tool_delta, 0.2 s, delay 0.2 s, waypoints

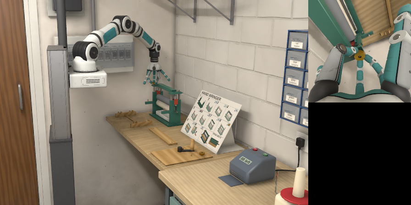R 3 506 2594, 0 100 0, -58 0 82, 24, tips 0 -20 145, 109 -36 133, 12 16 145, -11 17 146, -108 -35 133. Base. Camera 1598, 0 25 97, 100 -1 0

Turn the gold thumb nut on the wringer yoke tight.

R500500499499499594484t500524484i491503506m486482487r512478486l509503506 B500500500
